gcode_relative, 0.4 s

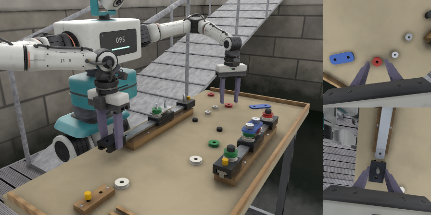R 335 -267 54, 0 0 -100, 100 0 0, 52. L 456 376 33, 0 0 -100, -71 -70 0, 56. Base. Camera 930 -832 463, -54 77 -34, 82 58 -1

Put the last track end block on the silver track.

T1 G91 G1 X0.6 Y10.8 Z-0.3 A0.0 B0.0 C-0.3 S41.5
T2 G91 G1 X-0.1 Y-0.2 Z-15.1 A0.0 B0.2 C0.0 S56.4
